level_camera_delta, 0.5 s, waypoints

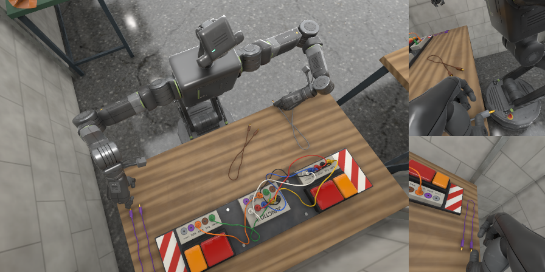R -303 739 17, 0 100 0, 1 0 -100, 15, tips 17 26 107, 17 68 108, 6 43 74, -10 40 66, -22 39 59. L 370 913 493, -22 92 33, 84 0 55, 15, tips 17 -25 106, 17 -68 108, 7 -43 74, -10 -40 66, -21 -39 60. Base. Camera 1781, -3 95 31, 100 4 0

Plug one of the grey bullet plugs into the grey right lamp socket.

R500500500500500500501t500499500i500500500m500500500r500500500l500500499 L498555501500503500499t500500500i500500500m500500500r500500499l500500500 B500500500
